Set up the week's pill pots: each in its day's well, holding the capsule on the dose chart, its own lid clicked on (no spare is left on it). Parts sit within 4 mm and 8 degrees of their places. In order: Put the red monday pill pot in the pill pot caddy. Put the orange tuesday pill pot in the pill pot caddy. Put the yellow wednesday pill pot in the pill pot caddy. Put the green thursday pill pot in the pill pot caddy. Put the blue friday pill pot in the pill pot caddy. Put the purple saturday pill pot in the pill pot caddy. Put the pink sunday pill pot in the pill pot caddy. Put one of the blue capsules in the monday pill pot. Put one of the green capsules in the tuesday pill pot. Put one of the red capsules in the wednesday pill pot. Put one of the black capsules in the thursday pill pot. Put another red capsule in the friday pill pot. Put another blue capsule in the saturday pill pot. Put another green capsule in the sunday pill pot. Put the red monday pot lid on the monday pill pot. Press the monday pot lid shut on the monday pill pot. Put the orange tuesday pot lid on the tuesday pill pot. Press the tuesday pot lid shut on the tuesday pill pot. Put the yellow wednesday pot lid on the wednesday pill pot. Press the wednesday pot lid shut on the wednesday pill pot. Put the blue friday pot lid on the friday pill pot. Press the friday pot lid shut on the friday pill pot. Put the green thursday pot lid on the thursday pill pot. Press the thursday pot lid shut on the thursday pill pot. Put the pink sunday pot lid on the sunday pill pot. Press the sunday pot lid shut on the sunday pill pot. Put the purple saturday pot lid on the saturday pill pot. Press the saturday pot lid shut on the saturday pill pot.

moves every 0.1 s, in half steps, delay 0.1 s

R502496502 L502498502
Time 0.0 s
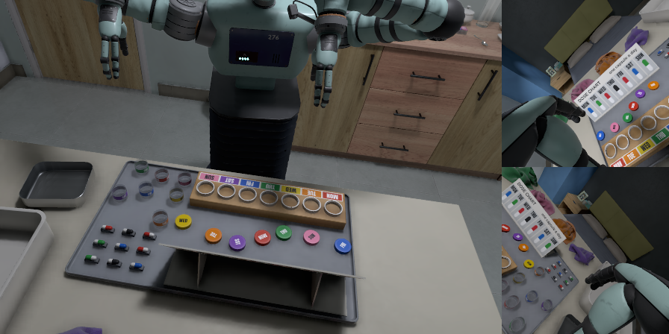C545 R435601426500600500500500400081t513490603i518589604m503590605e387583500 L542603415500600500500500600081t513510603i518411604m503410605e615575454

R502490504 L502490504e500488506
R502474506498500500500e500482500 L502474506498500500500e501460520
R502456508e500468500 L500456508e499440528
R502446508e500462494 L500446510e497436528
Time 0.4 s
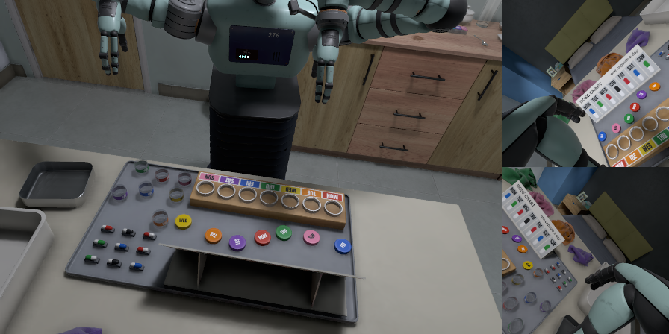C545 R435598426500600499500499400081t513490603i518589604m503590605e387581501 L543600415500600499500501600081t513510603i518411604m503410605e615571456

R500448506e500464490 L502448506e495442522
R500458502e500464492 L502458500e496450516
R502462498e500462494 L502462498e496450514
R504460496e502462492 L502460498e496450516
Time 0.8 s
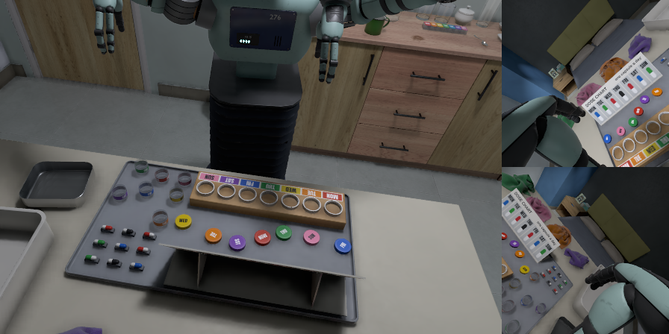C545 R435587427500600499500499400081t513490603i518589604m503590605e387573500 L542589416500600499500501600081t513510603i518411604m503410605e614557462

R502464498e502466492 L502464498e494454512
R502478500e500470496 L502478498e496464508
R502492500 L502494500e498482502
R502498500502500500500 L502502500502500500500e498498498
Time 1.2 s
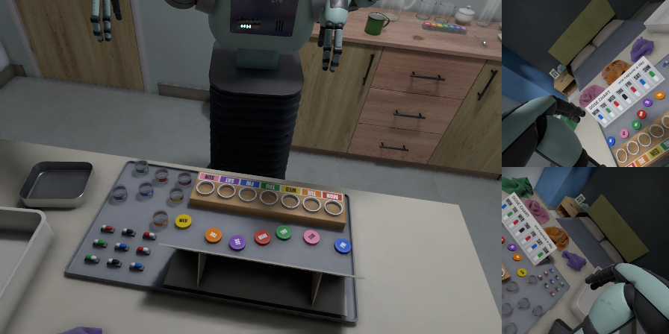C545 R435581426500600500500500400081t513490603i518589604m503590605e387565500 L542583415500600499500501600081t513510603i518411604m503410605e613546465

L502500500
R502496500
hold
R502494506498500500500 B501501500
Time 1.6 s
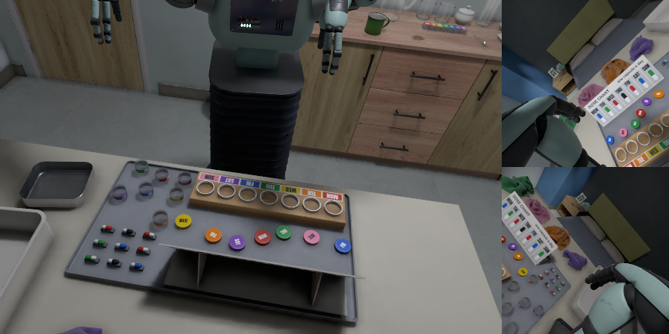C545 R435582426500600501500501400081t513490603i518589604m503590605e387564499 L542584415500600501500499600081t513510603i518411604m503410605e613546465

B507509500
B515520500
L512500494500500502500 B524531501
R518496489 B530539501
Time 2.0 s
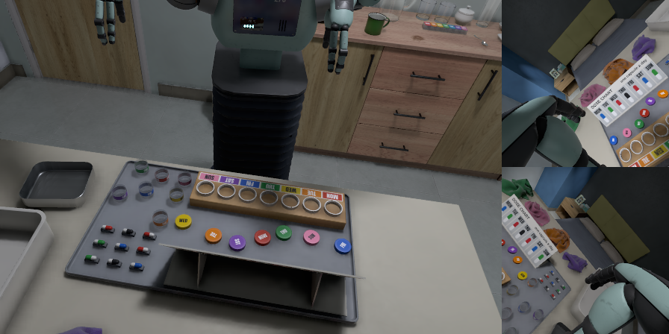C545 R439581423501600500500500400081t513490603i518589604m503590605e392564496 L547583412501600500500500600081t513510603i518411604m503410605e617546462

B533543501
B533543501
L494494508 B530539501
B524530500
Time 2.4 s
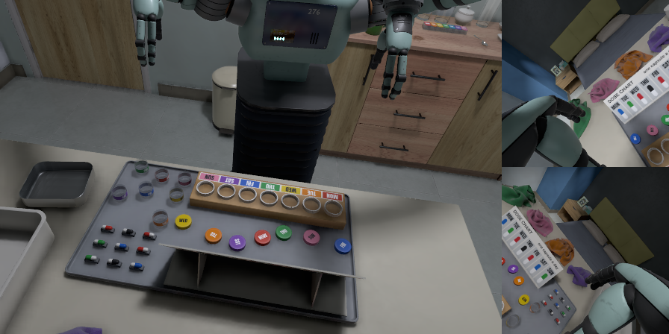C545 R462581405500600501500501400081t513490603i518589604m503590605e410564481 L569584395500600500500500600081t513510603i518411604m503410605e636546448

B516519500
B506508500
hold
hold
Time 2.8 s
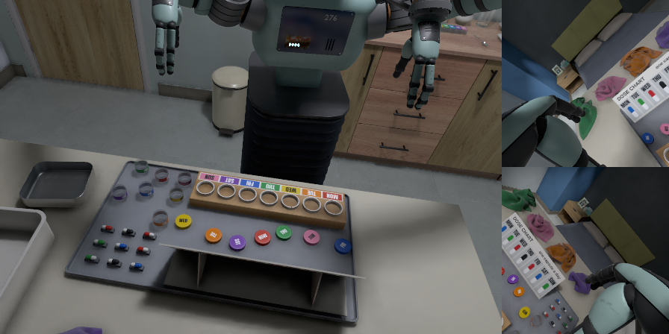C545 R469581400500600500500500400081t513490603i518589604m503590605e419564476 L576584390500600500500500600081t513510603i518411604m503410605e645545441

hold
hold
hold
hold
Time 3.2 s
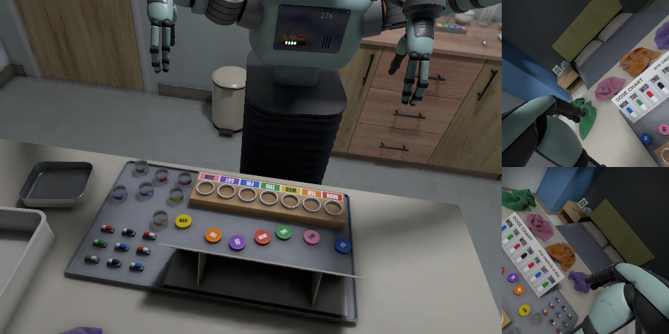C545 R467581401500600500500500400081t513490603i518589604m503590605e419564475 L574583391500600500500500600081t513510603i518411604m503410605e645546441

hold
hold
hold
R498518506t500502501i500498501m500497500
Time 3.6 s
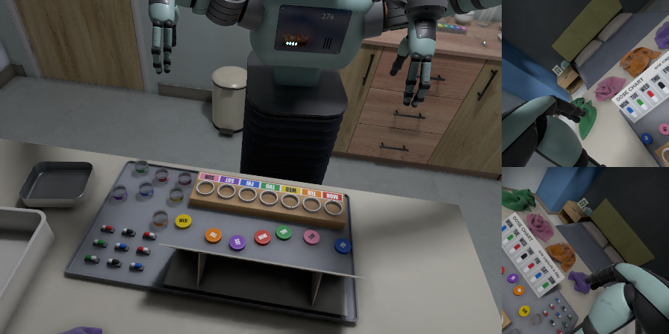C545 R467581401500600500500500400081t513490603i518589604m503590605e419564475 L575583391500600500500500600081t513510603i518411604m503410605e645546441

R494542506500498500500t500508501i500492501m500492500
R488568512500494500500t500511501i500489501m500488500
R483590518500492500500t500513500i500488500m500488500
R481598521500492500500t500511500i500489500m500488500
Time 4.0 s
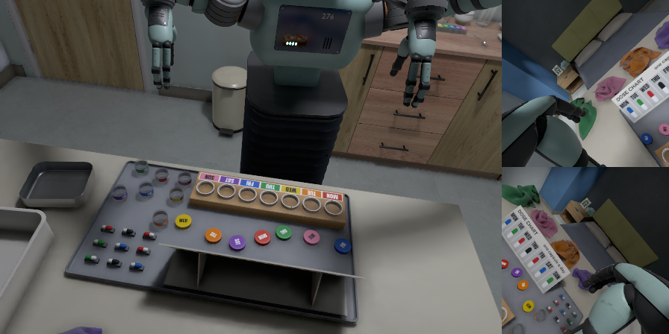C545 R465594403500600500503500400068t513499605i518579606m503580605e418564482 L575583390500600500500500600081t513510603i518411604m503410605e645546441

R480600519500490500500t500502500i500499500m500499500
R480602519498488500500t500513500i500492500m500494500
R480604519498488500500t500504500i500498500m500498500
R482602516500488500500t500504500i500497500m500495500
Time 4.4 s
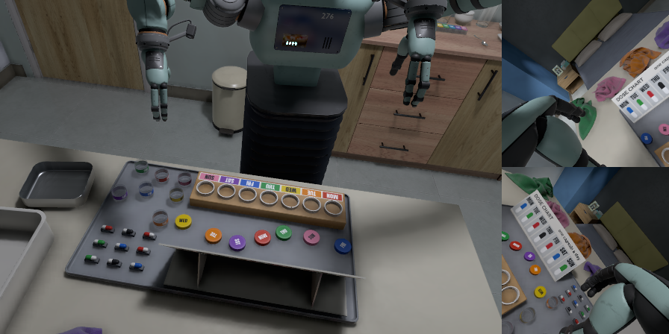C545 R460618407500600500511500401049t513510605i518570606m503572605e419560492 L575583391500600500500500600081t513510603i518411604m503410605e645546441

R482600516500488500500t501510498i500494499m500496499
R480602519500490500500t502524495i500484498m500491499
R480602519500490500500t500498500i500499500m500499500
R484602516500490500500i500505500
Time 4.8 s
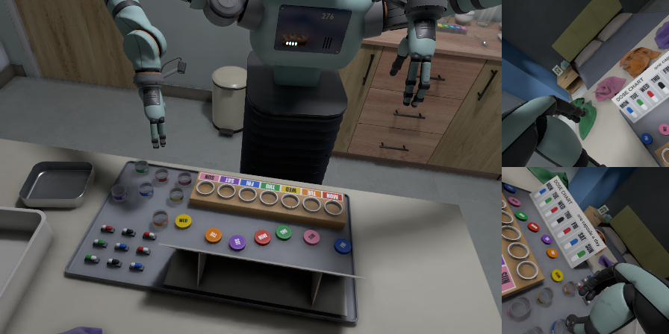C545 R456641410500600500520500402025t514525602i518560605m504565605e418562490 L575583391500600500500500600081t513510603i518411604m503410605e645546441

R486596514500492500500
R492574508
R498550504498498502500
R500524504
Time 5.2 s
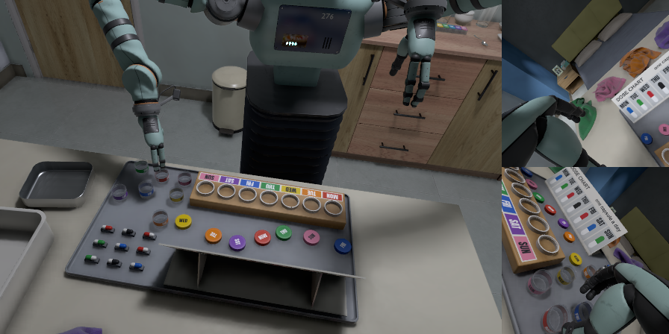C545 R453661412501600500525500403043t513512604i518568605m503568605e415572485 L575583391500600500500500600081t513510603i518411604m503410605e645546441

hold
hold
hold
hold
R502494500
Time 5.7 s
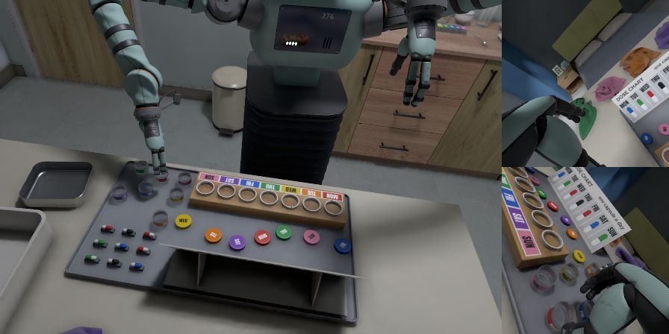C545 R453663413500600500525500403044t513511604i518568605m503568605e415574484 L575583391500600500500500600081t513510603i518411604m503410605e645546441

hold
R502494502
hold
hold
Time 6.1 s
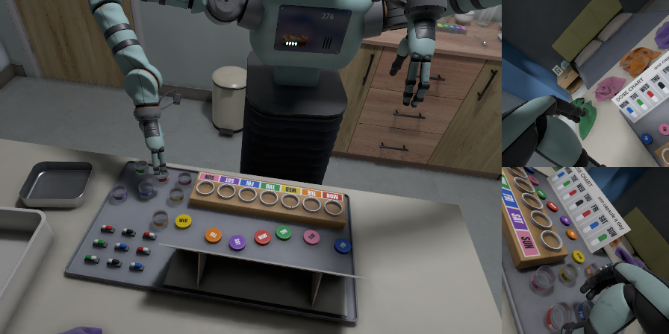C545 R453663412500600500525500403044t513511604i518568605m503568605e415574484 L575583391500600500500500600081t513510603i518411604m503410605e645546441

hold
R504516506
R506536508t500503500i500497500m500497500
R504536506t500505500m500499500
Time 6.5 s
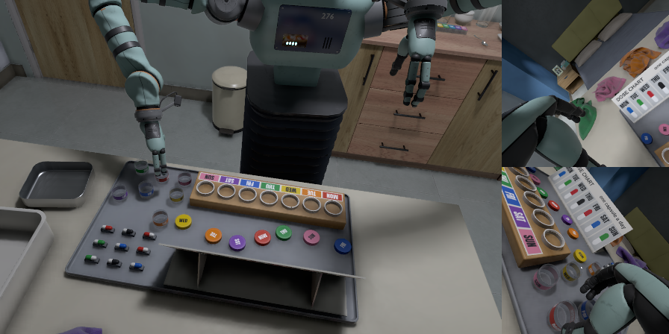C545 R453666413500600500525500403044t513511604i518568605m503568605e415575484 L575583391500600500500500600081t513510603i518411604m503410605e645546441

R504528502t500503500i500498500m500498500
R502520502t500505500i500495500m500495500
R502510502
Rt500504500m500495500
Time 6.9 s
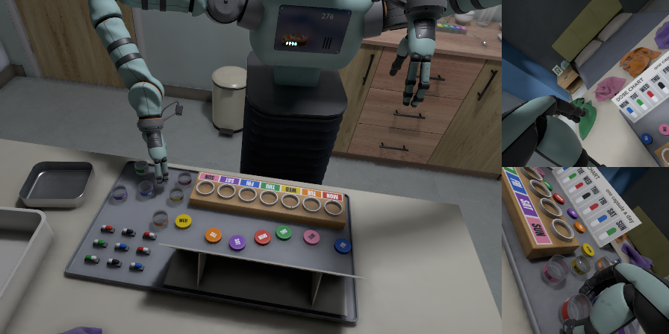C545 R454672413500600500525500403034t513516604i518563605m504563605e414581482 L575583391500600500500500600081t513510603i518411604m503410605e645546441

R502498502t500504500i500496500m500495500
Rt500499500m500501500
Rt499500500i500501500m500499500
Rt500507499i500498500m500498499
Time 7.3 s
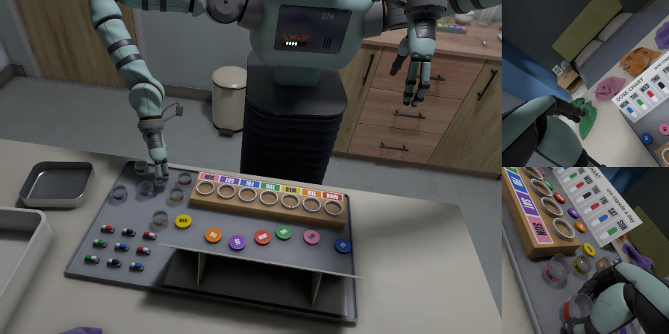C545 R454673413500600500525500403031t513517605i518560605m503561605e414582482 L575583391500600500500500600081t513510603i518411604m503410605e645546441

Rt501514497i500494499m500495499
Rt501515496i500492498
Rt501515496i500491498m500493498
R502494502t501514497
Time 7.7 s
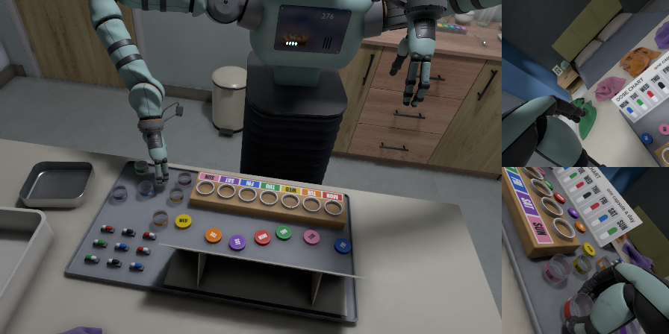C545 R454673413500600500525500403028t513520604i518560605m503561605e414582482 L575583391500600500500500600081t513510603i518411604m503410605e645546441

R502478502i499491498
R508460502
R528446497500502500500
R548438491500506500500
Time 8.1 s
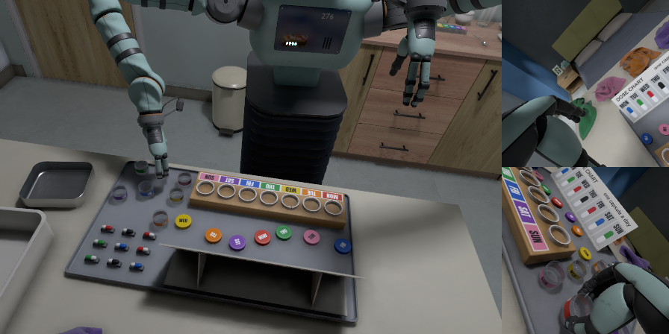C545 R455667413500600500525500403028t513519604i518559605m503560605e414579483 L575583391500600500500500600081t513510603i518411604m503410605e645546441

R572450486500508500500t501515496e503508472
R592468481500508500500t501516496i500491498
R599482477500508500500
R599492477500510500500
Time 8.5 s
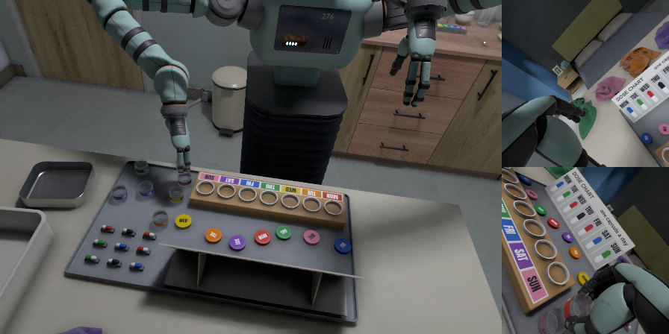C545 R472658409500600500519500402028t513519604i518559605m503560605e415580477 L575583391500600500500500600081t513510603i518411604m503410605e645546441

R601494479500510500500
R602496481500510500500
R599498479498512500500e559566406
R599496479498512500500e573554406
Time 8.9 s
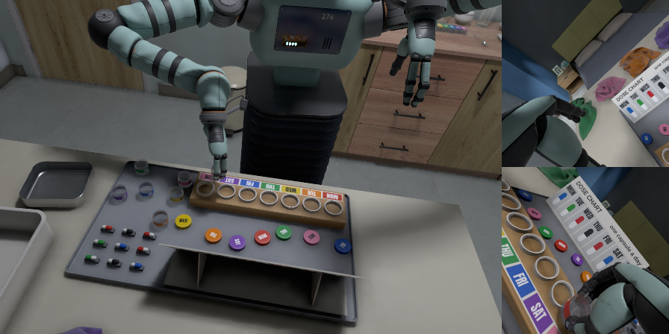C545 R494658404500600500511500401028t513519604i518559605m503560605e422597458 L575583391500600500500500600081t513510603i518411604m503410605e645546441

R601496479500512500500
R601498479500512500500
R601496479498512500500
R599496479498512500500
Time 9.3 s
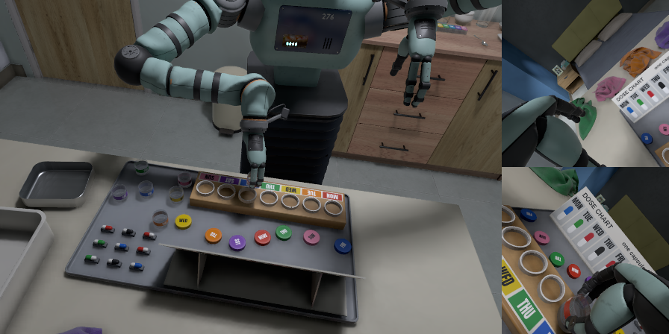C545 R517658398500600500501500400028t513519604i518559605m503560605e440608438 L575583391500600500500500600081t513510603i518411604m503410605e645546441

R599496479500512500500
R599496479500510500500
R599496479498508498500
R599498479498508498500
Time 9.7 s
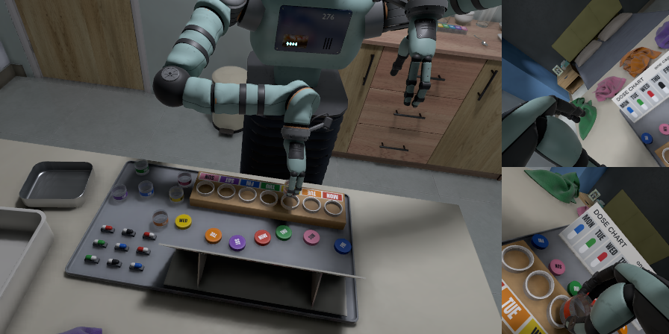C545 R539658393500600501492501400028t513519604i518559605m503560605e464613425 L575583391500600500500500600081t513510603i518411604m503410605e645546441

R597500479498508500500
R590502482498506500500
R568506486500504498500
R542510493
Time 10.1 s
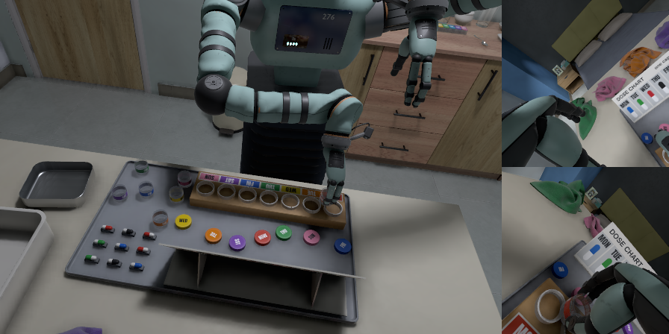C545 R560658389499600500487500401028t513519604i518559605m503560605e487614421 L575583391500600500500500600081t513510603i518411604m503410605e645546441

R516506498498502498500
hold
hold
hold
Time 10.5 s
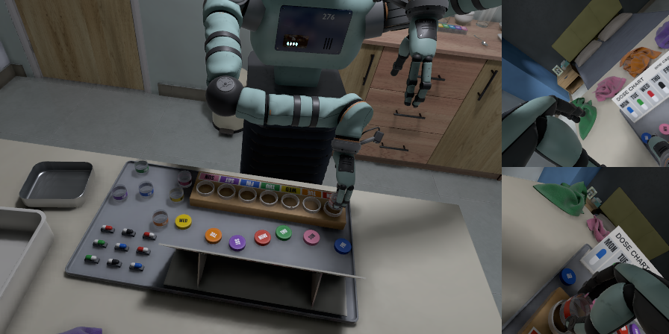C545 R564660388500600500485500401028t513519604i518559605m503560605e493614421 L575583391500600500500500600081t513510603i518411604m503410605e645546441

hold
hold
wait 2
R496498502
hold
